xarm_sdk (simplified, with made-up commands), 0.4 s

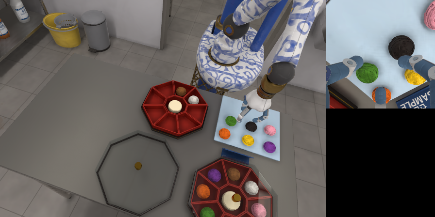R 391 144 69, 2 -2 -100, 93 36 1, 59, tips 0 -37 147, 32 19 147, -32 19 147. Base. Camera 937 -99 757, -55 -11 -83, -30 95 7
arm.set_servo_cartesian([391.4, 143.8, 69.3, 179.5, 1.3, 111.2])
arm.set_gripper_position(352)
arm.move_thumb(0.0, -37.2, 146.7)
arm.move_index(32.3, 18.9, 146.8)
arm.move_middle(-32.5, 18.8, 146.8)
base.move(0.0, 0.0, 0.0)

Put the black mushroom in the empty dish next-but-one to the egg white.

arm.set_servo_cartesian([399.2, 187.3, 58.8, 179.7, 0.3, 112.6])
arm.set_gripper_position(351)
arm.move_thumb(0.0, -37.3, 146.7)
arm.move_index(32.6, 19.1, 146.8)
arm.move_middle(-32.5, 19.0, 146.8)
base.move(0.0, -0.1, 0.0)
